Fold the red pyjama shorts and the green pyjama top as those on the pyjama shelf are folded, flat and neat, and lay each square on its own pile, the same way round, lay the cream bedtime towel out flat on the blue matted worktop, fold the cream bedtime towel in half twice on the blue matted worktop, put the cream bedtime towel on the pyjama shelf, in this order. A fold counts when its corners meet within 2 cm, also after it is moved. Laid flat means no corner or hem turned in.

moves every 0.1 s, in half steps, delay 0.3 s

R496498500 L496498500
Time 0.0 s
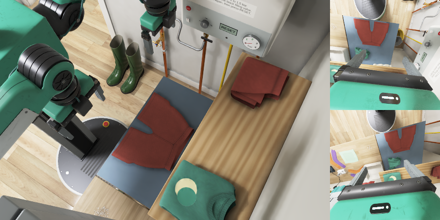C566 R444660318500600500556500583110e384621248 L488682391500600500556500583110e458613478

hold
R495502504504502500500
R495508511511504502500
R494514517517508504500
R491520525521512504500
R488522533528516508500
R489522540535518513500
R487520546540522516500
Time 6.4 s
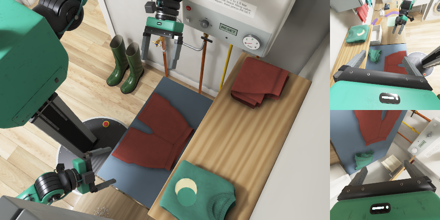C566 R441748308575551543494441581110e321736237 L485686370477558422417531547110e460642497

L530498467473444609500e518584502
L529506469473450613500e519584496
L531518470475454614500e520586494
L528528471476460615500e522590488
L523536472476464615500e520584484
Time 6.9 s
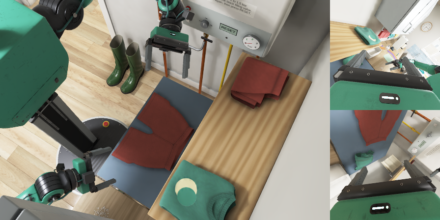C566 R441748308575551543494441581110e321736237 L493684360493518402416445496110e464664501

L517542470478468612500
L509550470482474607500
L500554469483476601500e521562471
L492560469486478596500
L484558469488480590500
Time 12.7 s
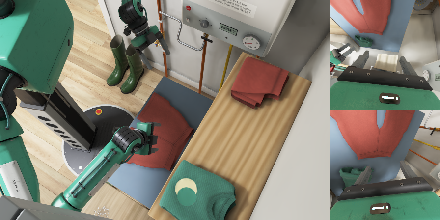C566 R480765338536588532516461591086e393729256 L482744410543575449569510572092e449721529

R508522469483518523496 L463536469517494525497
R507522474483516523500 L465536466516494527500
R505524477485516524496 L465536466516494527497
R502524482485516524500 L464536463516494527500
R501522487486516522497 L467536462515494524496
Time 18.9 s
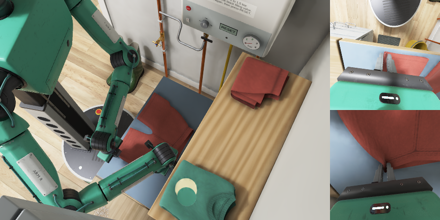C566 R489811321503600505551494586011e408740272 L429812335503600504551495586011e444755424

R500506504500500500500 L502508511
R500506504
hold
hold
L504508509
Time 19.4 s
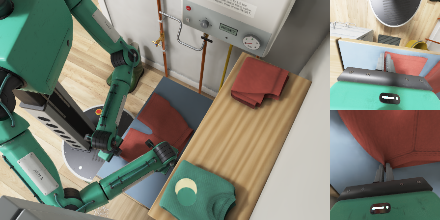C566 R489811322503600505551494586007e409741273 L430811335503600503552496586006e444755425

Le506496499
hold
hold
hold
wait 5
L498508506503500499495
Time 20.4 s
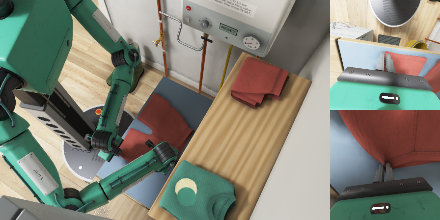C566 R489811322503600505551494586007e409741273 L430811335503600504552496586005e445754425

R498506506
hold
hold
hold
L497506505499500502500
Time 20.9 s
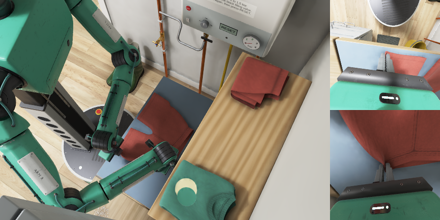C566 R489811322503600505551495586007e409741273 L431812336503600505551494586002e445754425

hold
hold
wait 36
R500492504497500501500 L498482506499500502500
R501478506496500502500 L501456510496500502500
R504468509495500504500 L506442513495500504500
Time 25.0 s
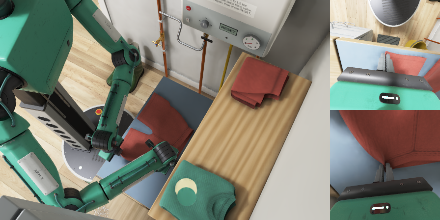C566 R489811322503600505551494586007e408741273 L431812336503600504551495586002e445754425

R504464509493500503495e523484501 L506442516495500504500
R504466509493500503500 L508446517495500504500
R504468509493500503500 L511450519493500503500
R506470513492500505500 L511454524492500505500
R508474517490500505500 L515456529491500506500e526494538
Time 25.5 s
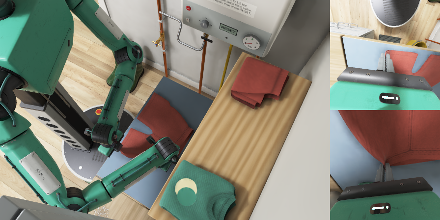C566 R490805323501600501551499586003e412739273 L432801338501600501552499586002e448754429

R510476521488500507500 L520456536490500508500
R512478522488500507500 L524458541488500507500
R513478525488500507500 L523464546488500507500
R512480526488500507500 L523470546488500507500
R512482526487500509500 L525474547488500507500
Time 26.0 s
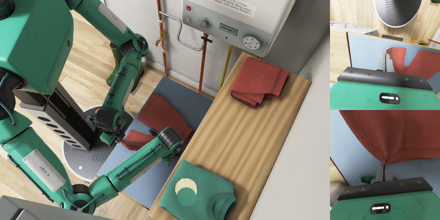C566 R492798327495600492551509585003e420737277 L437788346495600492551509585002e455752441

R513486527486500508500 L527478548487500509500
R515488529486500508500 L527482550487500509500
R517488530486500508500 L529484554487498509500
R516490531485500509500 L530486557486500510500
R515492529486498508500 L529490554487500509500
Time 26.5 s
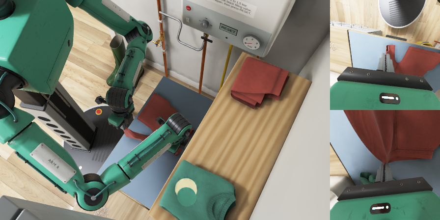C566 R496794333489598483550520584003e428736285 L443781356490598482551521584002e458752455

R507494519 L518494535491500504500
R501496506497500501500
L497498498500500500500
hold
hold
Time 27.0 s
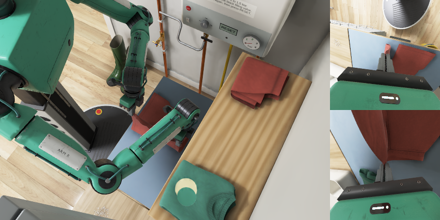C566 R500792340483594471548533581003e437734295 L451778370483594471549533581002e457751474

hold
R498500503
hold
hold
hold
